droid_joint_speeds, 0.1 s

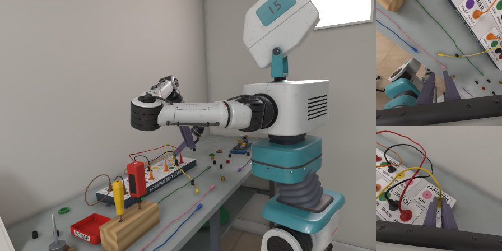R joints 74 17 -83 58 80 -39 -6, 708 -5 918, 51 50 -70, 70 -71 0, 11. L joints 100 65 -81 119 116 -93 127, 344 213 1070, -10 -27 -96, 93 -37 0, 24. Torso joints 391. Base. Camera -402 911 1324, 72 -67 -17, -69 -73 -6

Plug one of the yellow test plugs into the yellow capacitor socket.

[0.04, 0.18, 0.05, 0.32, -0.10, 0.06, 0.14, 1.00, 0.01, 0.01, 0.01, 0.04, 0.01, 0.00, 0.03, 0.81, 0.000, 0.000, 0.000, 0.00]
